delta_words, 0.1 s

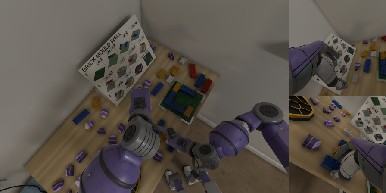R 130 746 13, 0 100 0, -82 0 57, 29, tips 15 23 125, 24 67 126, 6 67 126, -10 40 66. L -15 490 167, -2 97 26, 8 26 -96, 71, tips 15 -4 124, 24 -90 125, 6 -90 126, -10 -40 66. Base. Camera 769, -2 94 35, 100 2 0

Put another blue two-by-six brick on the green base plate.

R right 0 close 18t502528491i498487496m499488495r500500497 L right 0 open 1t500500500i500500500m500499500r500500500 B500500500
